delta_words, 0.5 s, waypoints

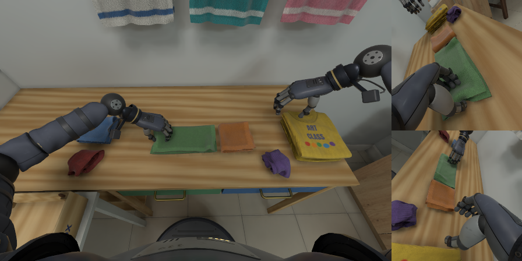R 323 412 371, 0 100 0, -97 0 25, 60, tips 15 9 124, 21 84 125, 4 84 125, -13 85 122, -28 87 110. L -146 557 359, 8 100 0, -100 8 -4, 36, tips 15 -20 124, 21 -71 125, 4 -71 125, -13 -69 122, -28 -73 109. Base. Head 0 54. Camera 1354, 0 81 58, 100 0 0

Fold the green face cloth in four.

R away 1 open 1t500500500i500500500m500500500r500500500l500500500 L right 8 down 5 tipaway 0 close 16t500491500i500508501m500508501r500512500l500511500 B500500500
